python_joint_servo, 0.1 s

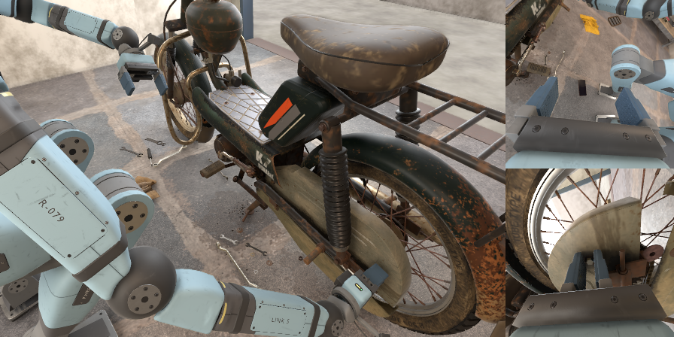R joints 10 27 11 36 -11 42 -51, 562 -694 325, 99 -15 0, 2 12 -99, 17. L joints 60 40 -88 110 106 -40 148, 452 36 600, -19 -80 -57, -94 -1 33, 94. Torso joints 14. Camera 81 -775 986, 54 55 -64, 71 -71 -1
right.servo_j([0.173, 0.469, 0.190, 0.621, -0.186, 0.737, -0.891])
right.gripper.move(0.017)
left.servo_j([1.050, 0.701, -1.530, 1.914, 1.847, -0.703, 2.587])
left.gripper.move(0.094)
torso.move(0.014)

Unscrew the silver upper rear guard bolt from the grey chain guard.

right.servo_j([0.171, 0.489, 0.122, 0.617, -0.087, 0.738, -0.471])
